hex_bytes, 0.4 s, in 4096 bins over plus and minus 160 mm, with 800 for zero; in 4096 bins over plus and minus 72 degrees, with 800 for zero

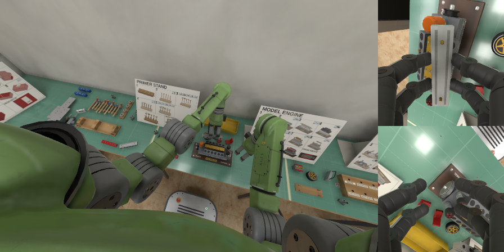R 278 654 240, -1 100 0, -87 -1 -50, 33, tips 19 -25 146, 18 24 147, -18 25 146, -18 -25 147. L 130 681 350, -7 90 -43, 9 43 90, 18, tips 19 17 145, 18 -17 145, -18 -16 145, -18 17 145. Base. Camera 845, 0 85 52, 100 0 0

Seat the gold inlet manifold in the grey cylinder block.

8117F780A809800804BC88008008008008008008008008008008008006CD88296985A8588A5FA2800800800800800800800800800800800800800800800
